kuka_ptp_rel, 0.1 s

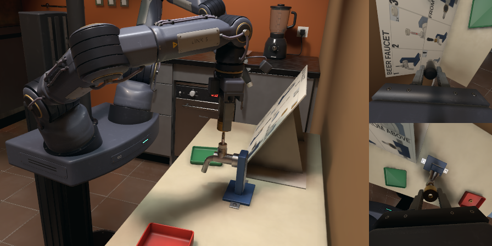R joints 13 57 70 82 -63 96 -156, 493 -57 192, -1 0 -100, 59 -81 0, 35. L joints -61 -14 -50 119 -55 54 138, 417 302 253, 50 15 -85, -82 -23 -52, 30. Torso joints 519. Base. Camera 753 -802 491, -42 83 -36, 89 46 3

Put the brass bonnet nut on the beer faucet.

R: PTP_REL {A1 0.10, A2 0.28, A3 -0.23, A4 0.32, A5 -0.23, A6 -0.43, A7 0.16}
R: GRIP(25.6)
L: GRIP(22.1)
